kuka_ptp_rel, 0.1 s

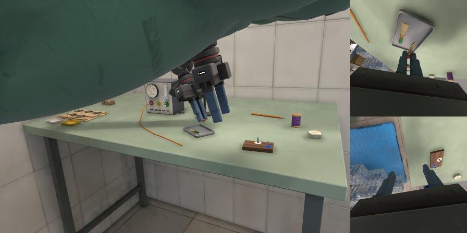R joints 104 -10 -95 77 -88 93 -60, 713 356 132, 21 -15 -96, 57 82 0, 68. L joints -47 102 41 98 122 -64 -58, 728 586 55, 21 -45 -87, 91 42 0, 8. Torso joints 540. Camera 511 -196 294, 15 95 -27, 98 -17 -6

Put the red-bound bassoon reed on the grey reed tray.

L: GRIP(5.7)
